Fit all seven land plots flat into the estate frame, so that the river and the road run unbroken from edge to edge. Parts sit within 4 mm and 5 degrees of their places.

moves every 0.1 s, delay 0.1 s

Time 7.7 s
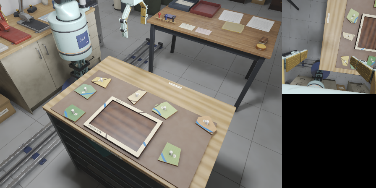C546 R494638511500600500447500415176e422485575

hold
B500496499
B500485497
B500470495
B500457493
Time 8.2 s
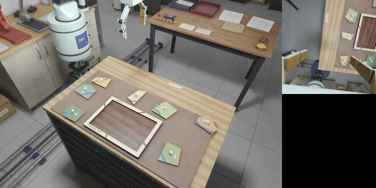C546 R491638507500600499446499416176e421485573

B500449491
B500446490
B501448491
B501456492
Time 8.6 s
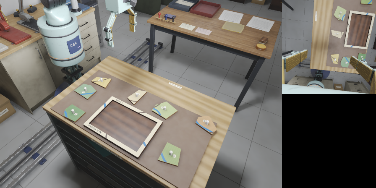C546 R475638484500600500444500417176e408485554

B501468494
B501482497
hold
hold
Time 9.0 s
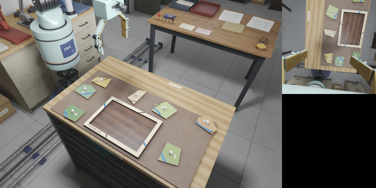C546 R467638472501600501442501418176e398485540

hold
hold
hold
hold
hold
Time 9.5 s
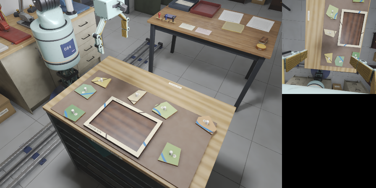C546 R467638473500600500443500418176e399485540

R500504500e500504500
R500512500e500512500
R500520500e500519500
R500524500e501522499
R500526500e502522498
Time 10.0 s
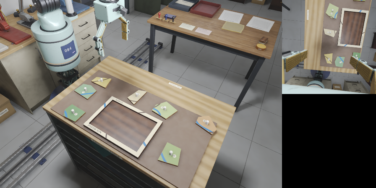C546 R467643473500600500443500418176e399490540

R500523500e501521499
R500520500e500520500
R500519500e499520501
R500517500e498519502
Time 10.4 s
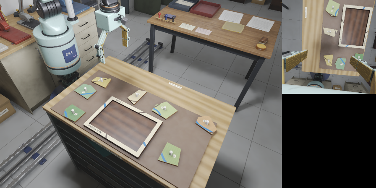C546 R467653473500600500443500418176e399499539

R500510500e497515503
hold
hold
R500500500
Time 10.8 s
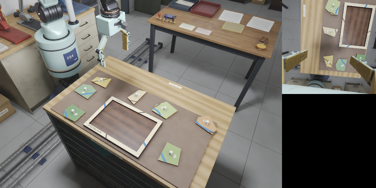C546 R467658473500600500443500418176e398505540

hold
hold
R487510498500498500460
R473521496500496500460
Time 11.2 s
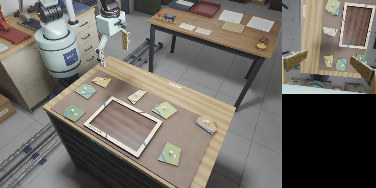C546 R467658473500600500443500418176e399505540

R463528495500494500460
R460530495500491500460
R458532495500490500460
R458532495500490500460
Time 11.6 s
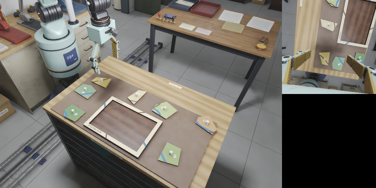C546 R453669471500600500451500413148e395505536

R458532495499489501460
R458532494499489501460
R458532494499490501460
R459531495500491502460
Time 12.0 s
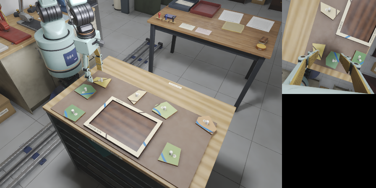C546 R435684468501600500466501406090e390507528

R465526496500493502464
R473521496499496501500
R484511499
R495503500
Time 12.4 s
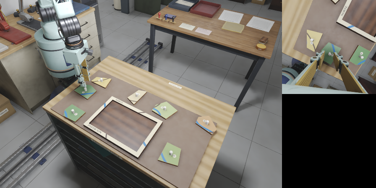C546 R419695466502600501476501403040e386511519

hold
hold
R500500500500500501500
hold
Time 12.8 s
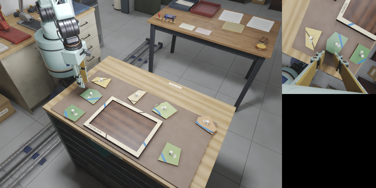C546 R418696466501600500476500403039e386511519

R507501493
R520501480500499500500
R526507475500498501500
R522518478
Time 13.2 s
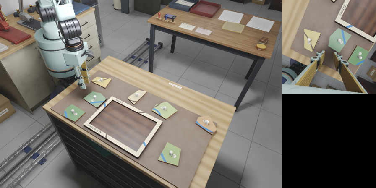C546 R422696462500600500477500403039e389513517

R514525486
R506525494499499499500
R501518499
hold
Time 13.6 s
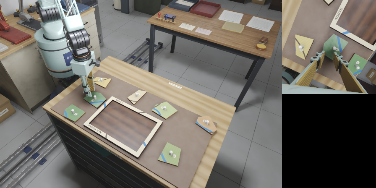C546 R429705455499600501479501402039e396521508

hold
R500499501
hold
hold
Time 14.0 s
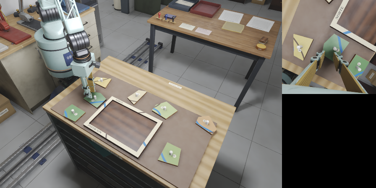C546 R428707455500600500479500402039e397522508

R500486500
R502473498
R510474490
R519489481
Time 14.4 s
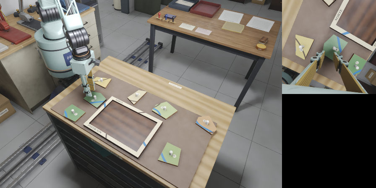C546 R429701455500600500479500402039e395519511

R517508484501499500500
R510519491
R504523495
R501519498
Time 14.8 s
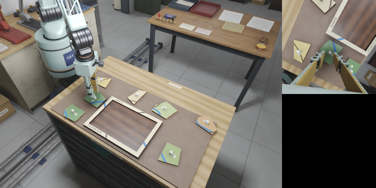C546 R435702449500600501480501402039e398523508

R500509500
R500503501
hold
hold
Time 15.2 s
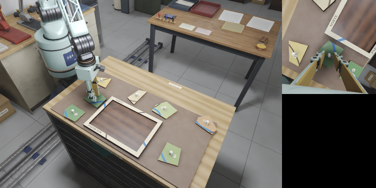C546 R435707449500600500480500402039e400525505

R500500500500500500461
hold
hold
hold
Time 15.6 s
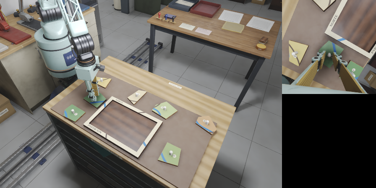C546 R435707449500600500480500402027e400525505

hold
hold
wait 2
R501483498
R505467495500498500500
